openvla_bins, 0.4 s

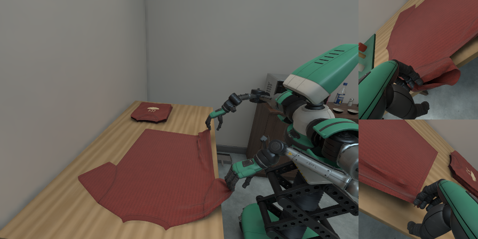R 218 55 1212, -4 91 42, -99 -9 11, 33, tips 15 22 124, 21 70 126, 4 70 125, -13 72 122, -28 74 110. L 234 259 766, -3 90 42, 99 8 -10, 34, tips 15 -22 124, 22 -71 125, 4 -72 125, -13 -72 122, -28 -73 110. Base. Camera 1434, 4 -91 -42

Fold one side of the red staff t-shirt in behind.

128 127 127 128 128 128 92 128 128 128 127 129 127 128 129 128 128 128 128 128 128 128 128 127 127 128 128 128 90 128 128 128 128 128 128 128 128 128 128 128 128 128 128 128 128 128 128
